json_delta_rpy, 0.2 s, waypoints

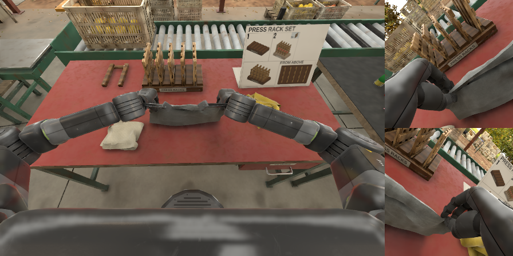R 477 -121 922, 20 -1 -98, 98 -3 20, 0, tips 13 50 120, 24 55 125, 2 57 125, -13 51 122, -28 53 109. L 479 159 921, 20 0 -98, -98 4 -20, 0, tips 16 -37 126, 22 -53 126, 5 -52 127, -13 -48 122, -28 -49 109. Base. Head 0 57. Camera 68 0 1415, 53 0 -85, 0 -100 0

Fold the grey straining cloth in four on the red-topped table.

{"right": {"position": {"x": -16.9, "y": -0.2, "z": -17.9}, "rotation": {"roll": -0.5, "pitch": -4.1, "yaw": -0.1}, "thumb": {"thumb_x": 7.2, "thumb_y": 30.7, "thumb_z": -20.2}, "index": {"index_x": -5.0, "index_y": -20.8, "index_z": -10.6}, "middle": {"middle_x": 2.1, "middle_y": -14.6, "middle_z": -6.9}, "ring": {"ring_x": 0.0, "ring_y": 0.6, "ring_z": 0.0}, "little": {"little_x": 0.1, "little_y": -0.6, "little_z": 0.0}}, "left": {"position": {"x": -17.2, "y": 2.1, "z": -17.2}, "rotation": {"roll": 0.0, "pitch": -3.9, "yaw": 0.3}, "thumb": {"thumb_x": 6.0, "thumb_y": -48.8, "thumb_z": -30.0}, "index": {"index_x": -4.2, "index_y": 27.9, "index_z": -15.0}, "middle": {"middle_x": 0.6, "middle_y": 16.2, "middle_z": -9.2}, "ring": {"ring_x": 0.4, "ring_y": 1.5, "ring_z": -0.6}, "little": {"little_x": -0.1, "little_y": 0.1, "little_z": 0.0}}, "head": {"pan": 0.1, "tilt": 0.0}}
